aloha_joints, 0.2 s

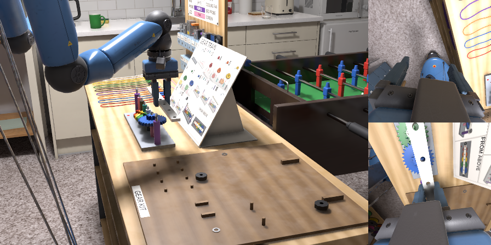R joints -14 2 108 0 -110 -57, 431 -126 144, 0 0 -100, 95 -32 0, 23. L joints 50 12 101 0 -113 -13, 349 538 174, 0 0 -100, 60 -80 0, 94. Torso joints 789. Base. Camera -214 -1207 524, 52 78 -34, 83 -56 -3
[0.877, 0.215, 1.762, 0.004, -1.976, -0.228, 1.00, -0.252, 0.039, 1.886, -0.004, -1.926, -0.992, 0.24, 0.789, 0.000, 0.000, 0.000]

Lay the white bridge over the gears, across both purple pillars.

[0.878, 0.215, 1.761, 0.005, -1.976, -0.228, 1.00, -0.390, 0.085, 1.832, 0.005, -1.915, -0.856, 0.00, 0.789, 0.000, 0.000, 0.000]
